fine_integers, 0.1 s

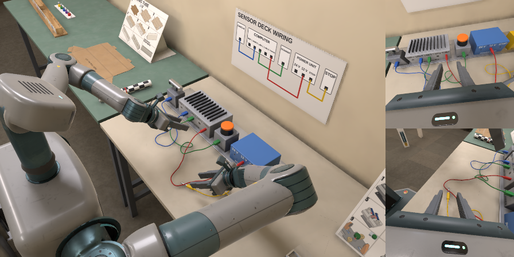R 536 101 73, -26 73 -63, 94 34 0, 45. L 611 317 167, 76 -1 -65, 0 -100 2, 45. Base. Camera 46 -562 1100, 42 60 -68, 81 -58 -1
53588,10117,7325,-13407,-19056,-6421,4477,61053,31740,16677,28401,107,13082,4455,0,0,0

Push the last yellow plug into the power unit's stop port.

53272,10631,6428,-13257,-19234,-6330,4477,61041,31659,16727,28426,107,13078,4455,5,1,1
